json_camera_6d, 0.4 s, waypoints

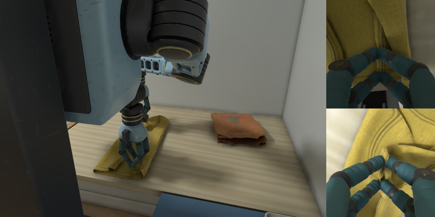R -99 25 992, 1 93 38, 97 -11 22, 0, tips 20 -1 129, 19 11 133, -19 6 132, -19 -7 132. L -88 162 747, 2 92 38, 92 14 -38, 0, tips 18 2 131, 19 -7 133, -19 -5 132, -19 4 131. Base. Camera 465, -2 -93 -38
{"right": {"position": [-0.099, 0.025, 0.992], "rotation": [-0.248, -0.361, 0.899, 0.969, -0.106, 0.225], "gripper": 0.000, "thumb": [0.020, -0.001, 0.129], "index": [0.019, 0.011, 0.133], "middle": [-0.019, 0.006, 0.132], "ring": [-0.019, -0.007, 0.132]}, "left": {"position": [-0.088, 0.162, 0.747], "rotation": [0.402, -0.356, 0.844, 0.916, 0.136, -0.378], "gripper": 0.000, "thumb": [0.018, 0.002, 0.131], "index": [0.019, -0.007, 0.133], "middle": [-0.019, -0.005, 0.132], "ring": [-0.019, 0.004, 0.131]}, "base": [0.000, 0.000, 0.000]}

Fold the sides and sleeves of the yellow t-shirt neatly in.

{"right": {"position": [-0.099, 0.026, 0.992], "rotation": [-0.249, -0.361, 0.899, 0.968, -0.107, 0.225], "gripper": 0.000, "thumb": [0.018, 0.024, 0.111], "index": [0.019, -0.034, 0.095], "middle": [-0.019, -0.036, 0.095], "ring": [-0.019, 0.035, 0.095]}, "left": {"position": [-0.091, 0.157, 0.746], "rotation": [0.402, -0.355, 0.844, 0.915, 0.138, -0.378], "gripper": 0.000, "thumb": [0.018, 0.004, 0.132], "index": [0.019, -0.004, 0.131], "middle": [-0.019, -0.004, 0.131], "ring": [-0.019, 0.004, 0.130]}, "base": [0.000, 0.000, 0.000]}
